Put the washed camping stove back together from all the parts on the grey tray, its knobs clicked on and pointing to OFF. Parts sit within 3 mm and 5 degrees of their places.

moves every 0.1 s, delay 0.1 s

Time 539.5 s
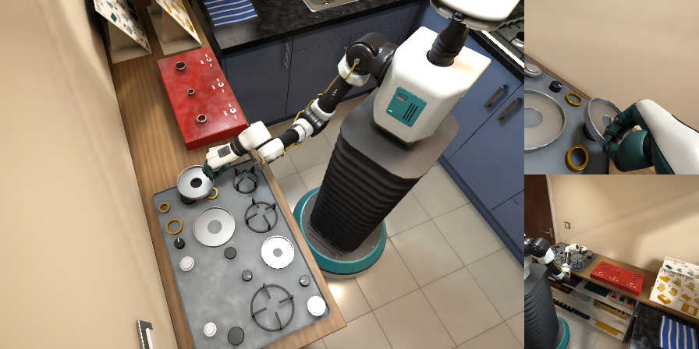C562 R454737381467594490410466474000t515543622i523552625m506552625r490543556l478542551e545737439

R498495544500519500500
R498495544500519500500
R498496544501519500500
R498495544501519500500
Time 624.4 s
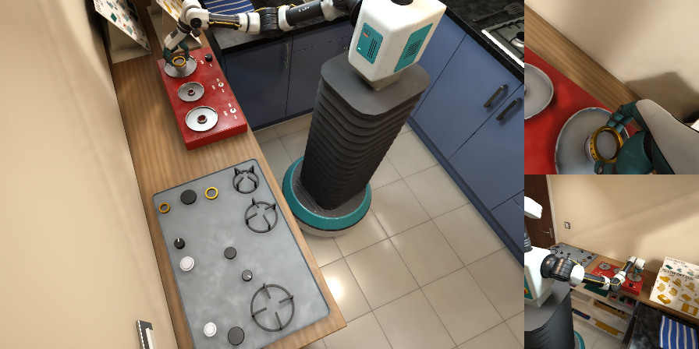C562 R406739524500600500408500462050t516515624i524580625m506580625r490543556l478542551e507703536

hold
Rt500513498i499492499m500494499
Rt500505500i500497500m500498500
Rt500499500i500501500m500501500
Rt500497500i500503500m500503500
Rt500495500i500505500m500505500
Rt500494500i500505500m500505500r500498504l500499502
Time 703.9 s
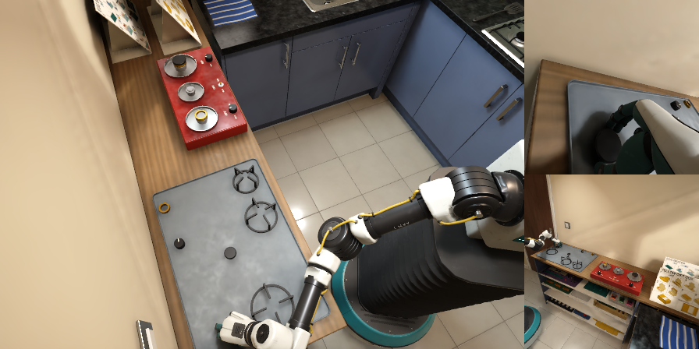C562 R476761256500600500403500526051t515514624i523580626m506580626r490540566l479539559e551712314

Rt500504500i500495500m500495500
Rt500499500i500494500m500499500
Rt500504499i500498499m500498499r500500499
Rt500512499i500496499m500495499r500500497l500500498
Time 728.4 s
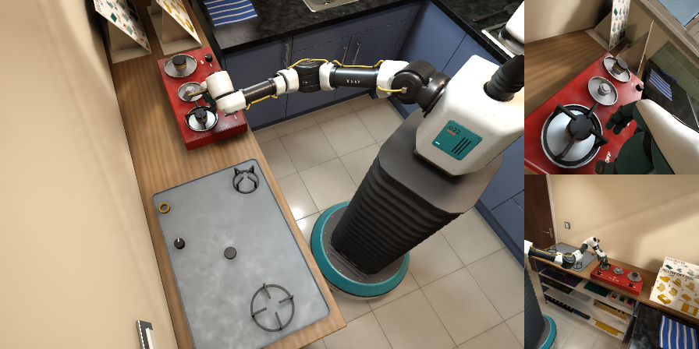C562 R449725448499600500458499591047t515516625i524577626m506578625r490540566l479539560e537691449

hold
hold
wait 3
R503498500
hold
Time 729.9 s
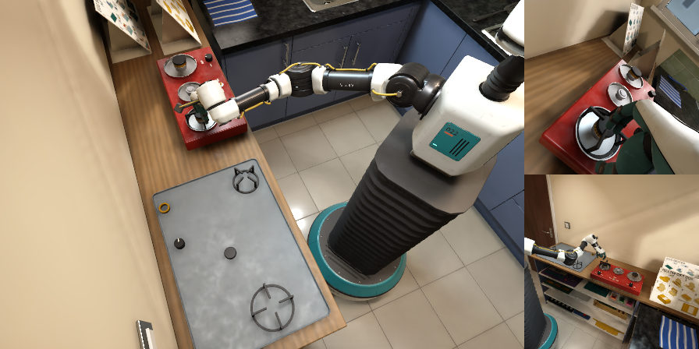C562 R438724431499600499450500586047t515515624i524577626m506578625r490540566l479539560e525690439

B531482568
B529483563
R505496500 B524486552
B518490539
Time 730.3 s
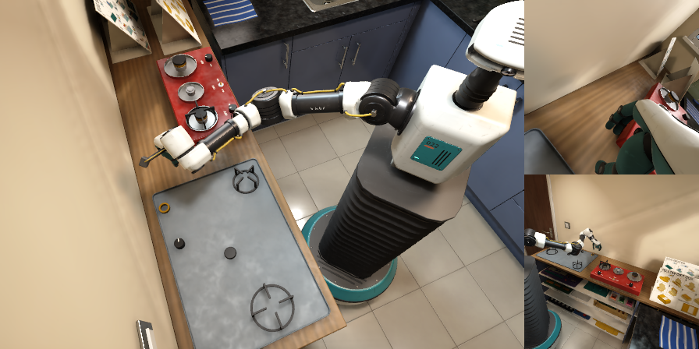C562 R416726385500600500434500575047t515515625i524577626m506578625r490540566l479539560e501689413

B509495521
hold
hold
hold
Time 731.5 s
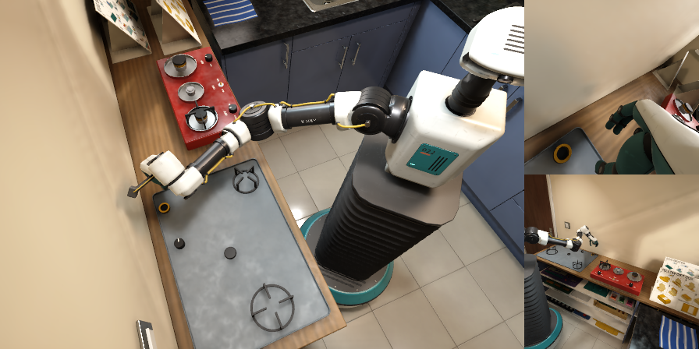C562 R412725367500600500428500570047t515515625i524577626m506578625r490540566l479539560e494690401

R498521493500498500500
R496536489500497500500
R494544487500496500500
R495546486500496500500
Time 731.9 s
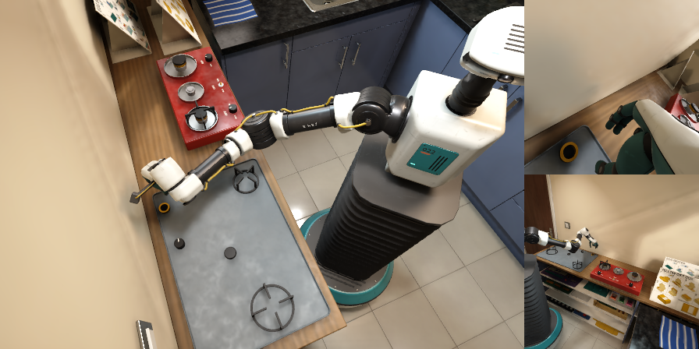C562 R410734365500600499427500568047t515515625i524577626m506578625r490540566l479539560e496697395

R497539489501497501500
R499528494500498501500
R500518497500499501500
R501507499500499501500
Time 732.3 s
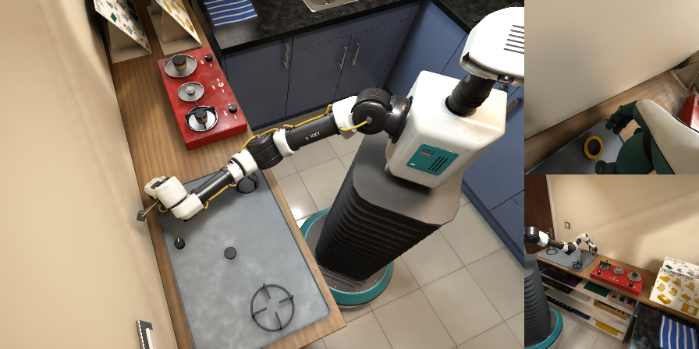C562 R408751360500600500424501565047t515515625i524577626m506578625r490540566l479539560e500705383

hold
R502498501
hold
R501499501
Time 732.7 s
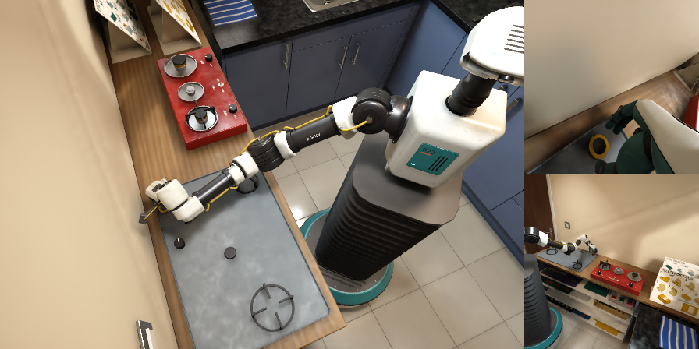C562 R408754360500600500423500564047t515515625i524577626m506578625r490540566l479539560e501706382

R501504501
R502509501
R502511500
R501510500
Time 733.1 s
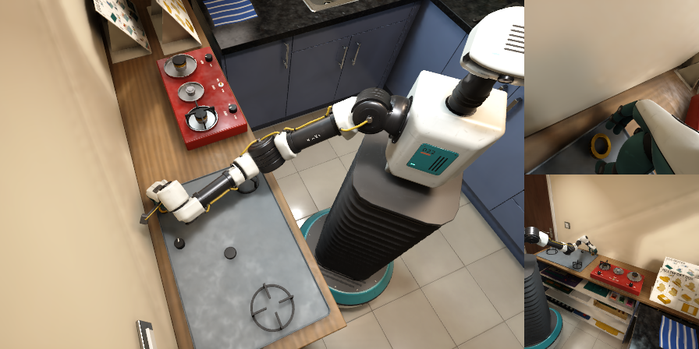C562 R408757360500600500423500564047t515515625i524577626m506578625r490540566l479539560e501706381

R502508500
R502506501
hold
hold
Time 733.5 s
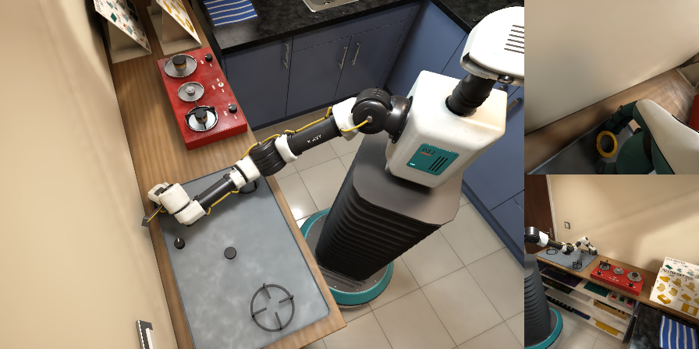C562 R408761360500600500423500564047t515515625i524577626m506578625r490540566l479539560e502707379

R502498500
Rt500506500i500494500m500495500
hold
Rt500506500i500494500m500495500
Rt500505500i500494500m500495500
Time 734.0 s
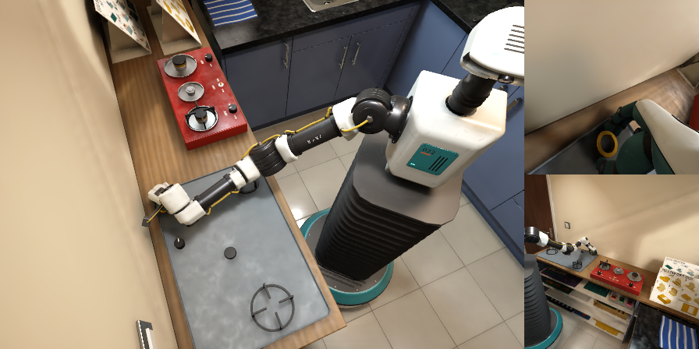C562 R408761360500600500423500564038t515520625i524572626m506573625r490540566l479539560e502707379

Rt500505500i500494500m500495500
Rt500500499i500499500m500495500
Rt500502499i499497499m500499499
Rt501510498i499494498m500497498r500500499l500501499
Rt501517497i499491498m500495498r500500497l501500497
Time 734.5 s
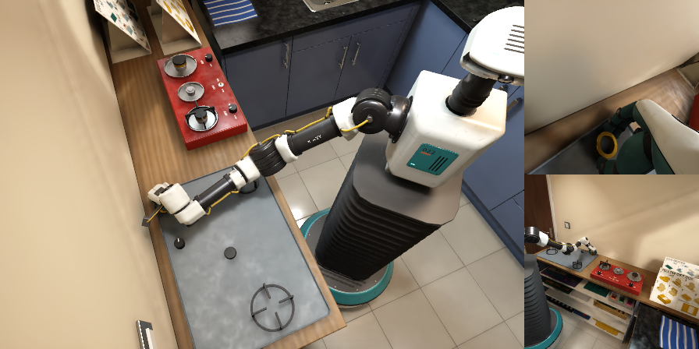C562 R407761360500600500423500564034t515520624i524570626m506569625r490540566l479539560e502707379

Rt501518496l501501497
Ri499491498r500500497
Rt502515497m500494498r500500497l501500498
Rl500500498
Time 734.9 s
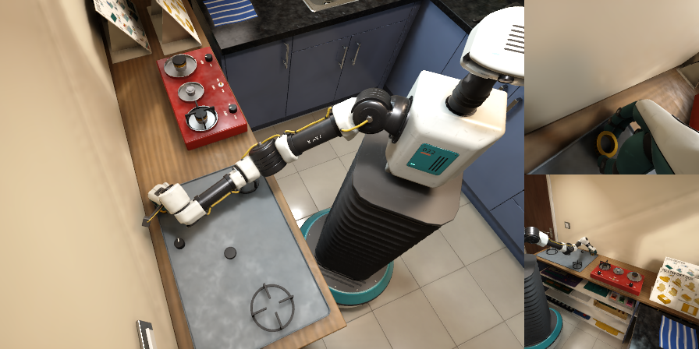C562 R408761360500600500423500564031t514523624i524570626m506569625r490540563l479540557e502707379

Rr500500497l500500498
hold
R502493500r500501497l500501498
R502485500
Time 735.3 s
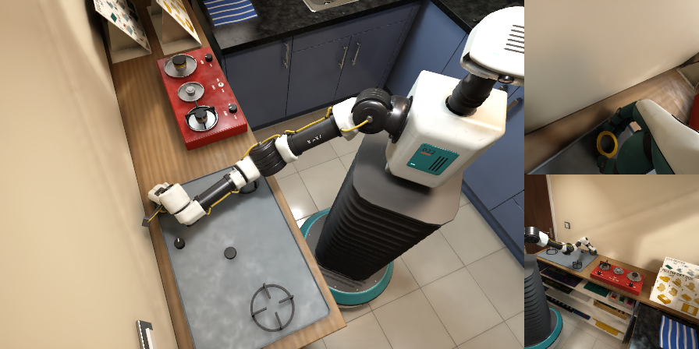C562 R408761360500600500423500564032t515523624i524569626m507569625r490540559l479540554e502707379

R501473501500498500500
R500461502500495500500r500501498l500501498
R500454502500492500500t502516496i499490498
R500453501500490500500t502517496m499493498r499501499
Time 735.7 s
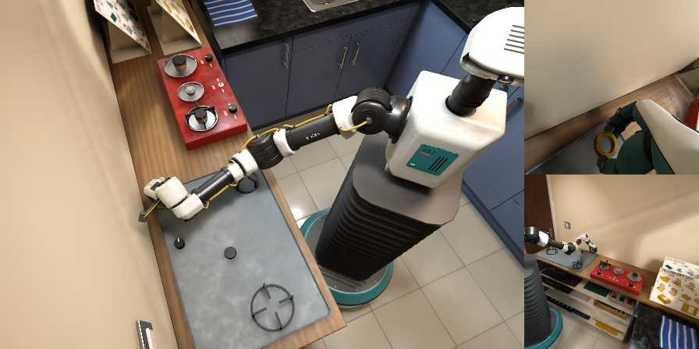C562 R407749360500600500420500560032t515523624i524569626m507569625r490541557l478541552e500705384

R500456500500489500500t502518496i498489498r499502499
R500457500500490500500i498489497
R500463500500491500500
R500470500500493500500
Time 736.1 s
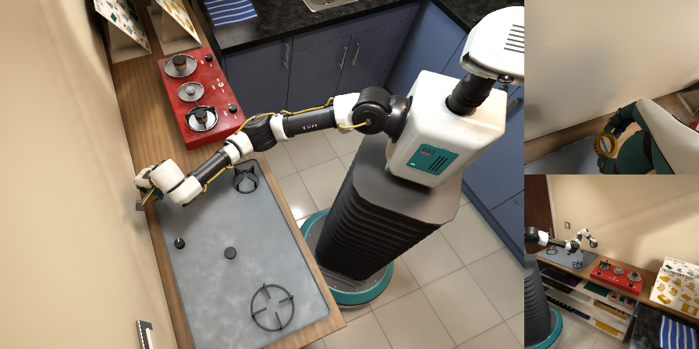C562 R406731360499600500412499548031t515523624i524569626m506568625r490543556l478542551e496697395

R501480500500496500500
R502489501500498500500
hold
hold
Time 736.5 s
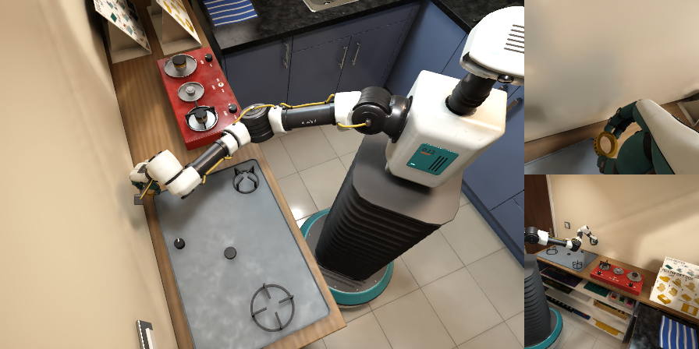C562 R406725360499600500410499543031t515523624i524569626m506568625r490543556l478542551e494691399

hold
B499499497
B496497486
B490494471
B485491457
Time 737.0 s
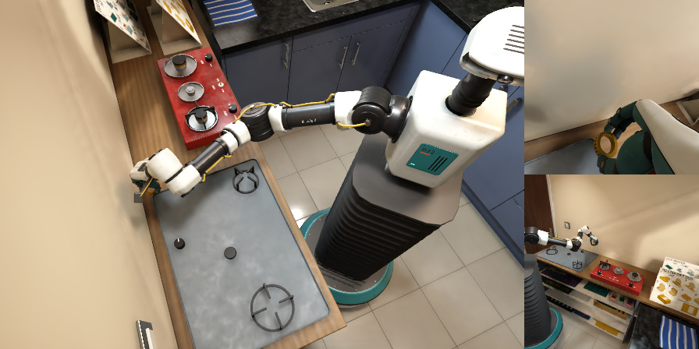C562 R406725364499600500410499544031t515523624i524569626m506568625r490543556l478542551e494690402

R502497505499500500500 B481489445
B478488435
B475486430
B475486428
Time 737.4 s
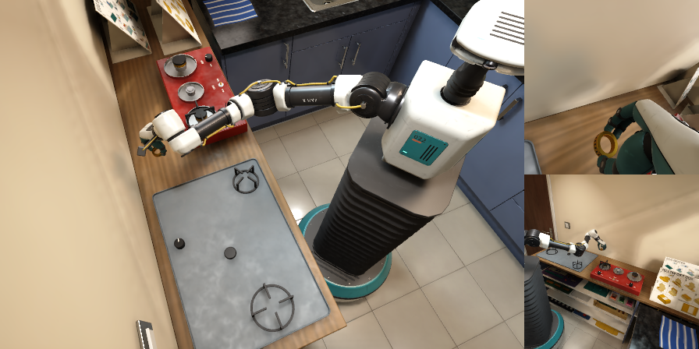C562 R406725405500600500418500557031t515523624i524569626m506568625r490543556l478542551e500690429

B476487429
R503498498 B477488432
B480488441
B484490452
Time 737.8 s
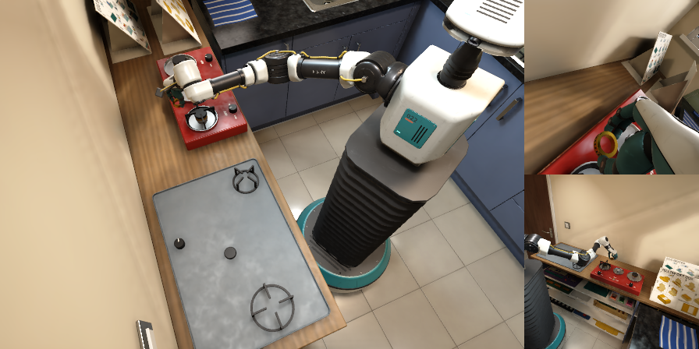C562 R418725459500600500432500573031t515523624i524569626m506568625r490543556l478542551e514690463

B488493465
Rt501518496 B493496480
hold
hold
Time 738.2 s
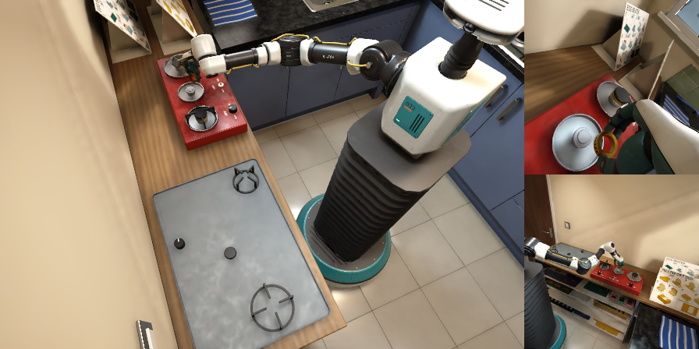C562 R429725487499600499440500580031t515523624i524569626m506568625r490543556l478542551e525690479

hold
hold
hold
hold
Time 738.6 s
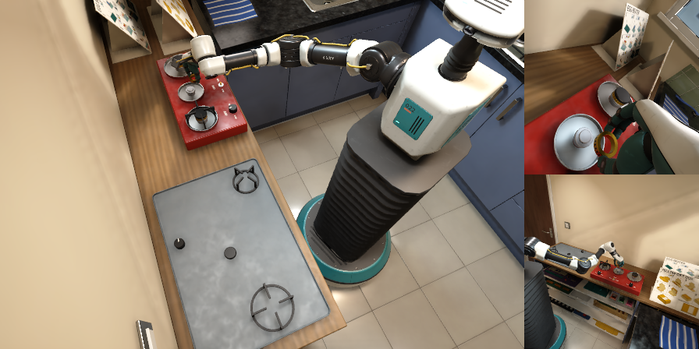C562 R429725486500600500440500580031t514523624i524569626m506568625r490543556l478542551e524690479

hold
hold
hold
R496502498
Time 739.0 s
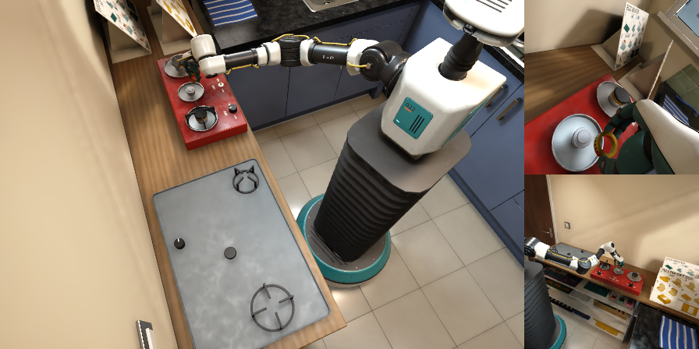C562 R429725486500600500440500580031t514523624i524569626m506568625r490543556l478542551e524690479

R490508498
R486514496
R485517496500499500500
R489515496
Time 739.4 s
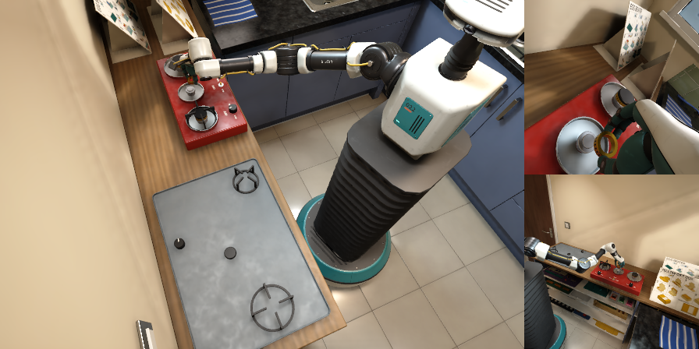C562 R425729486500600499440500580031t514523624i524569626m506568625r490543556l478542551e521695470

R496510497
R500504499
R502500500501500501500
hold
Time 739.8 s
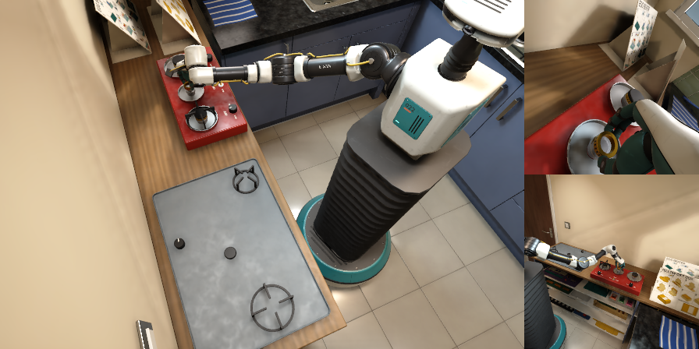C562 R421734485500600499440501580031t514523624i524569626m506568625r490543556l478542551e518698463

hold
R503501501
R503504503
R503505502
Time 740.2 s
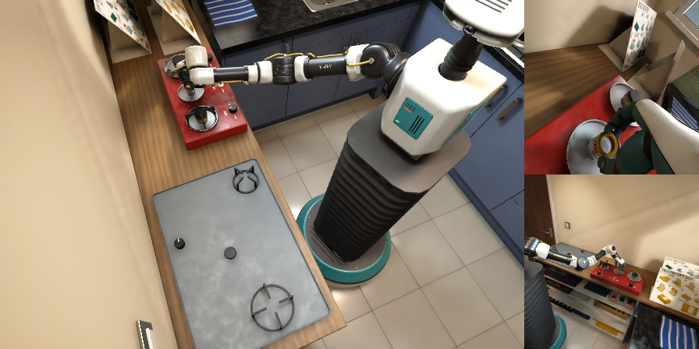C562 R421735485499600500440500580031t514523624i524569626m506568625r490543556l478542551e518698463

R502504501
R502504499
R502504499
hold
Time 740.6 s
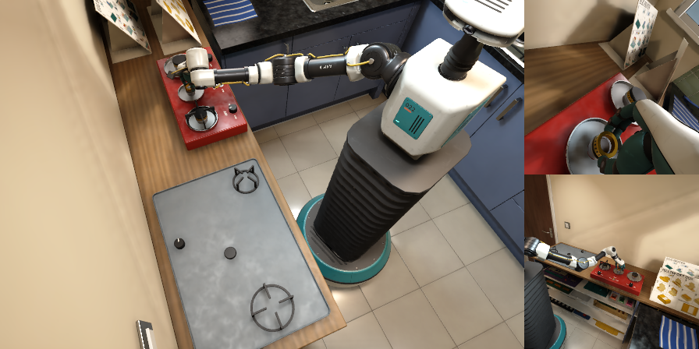C562 R421738486499600500440500580031t514523624i524569626m506568625r490543556l478542551e519699463

hold
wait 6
Rt501509498i499495499m500497499
Rt499500500i500499500m500499500
Rt500498500i500502500m500502500
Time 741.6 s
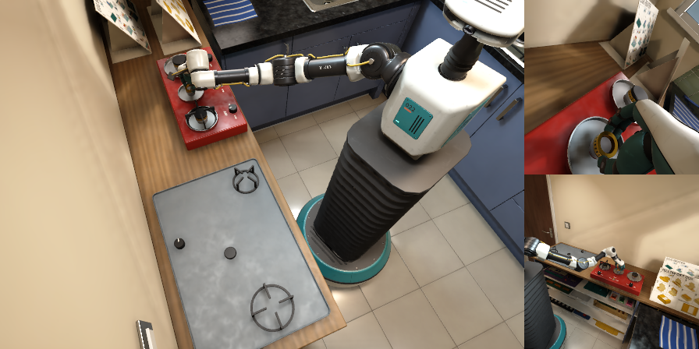C562 R421739486499600500440500580032t514522624i524569626m506569625r490543556l478542551e519699463

Rt500496500i500504500m500504500
Rt501495500i500507500m500507500r500499502l500499501
Rt501497500r501496503l501497503
Ri500503500r500499505l501498505
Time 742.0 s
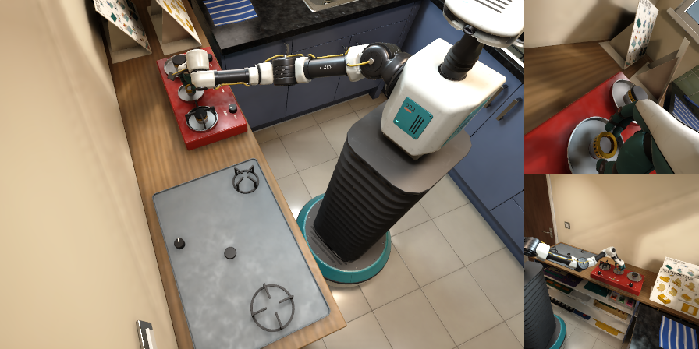C562 R421739486499600500440500580043t514517624i524575626m506574625r490542557l478541552e519699463

Rr500499504
R503492499t500501500r500501505l500500502
R503481498500499500500l500500502
R505472488500495500500t500498500i500502500m500503500r500501503
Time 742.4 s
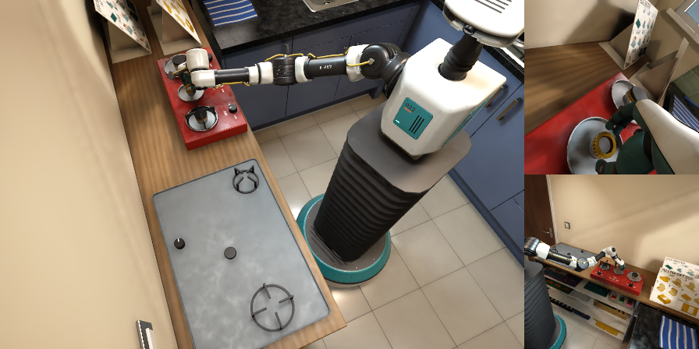C562 R422737485500600500440500580044t515517624i524577626m506576625r490541563l478539556e519699463

R509468472500489500500r500500502l501500502
R514472458500485500500
R516481452500482500500r500499501l500500502
R516489449499481500500r500499501
